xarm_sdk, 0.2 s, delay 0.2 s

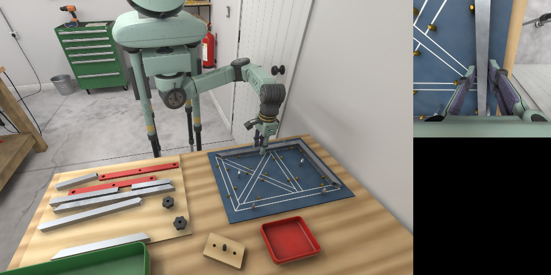R 563 304 877, 0 0 -100, -100 7 0, 27. Base. Camera 1090 -77 1428, -75 21 -63, 28 96 -2
arm.set_servo_cartesian([563.0, 303.7, 877.2, 180.0, 0.1, -93.8])
arm.set_gripper_position(189)
base.move(0.0, 0.0, 0.0)

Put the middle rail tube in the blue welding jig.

arm.set_servo_cartesian([563.2, 297.5, 915.0, 180.0, 0.0, -93.8])
arm.set_gripper_position(90)
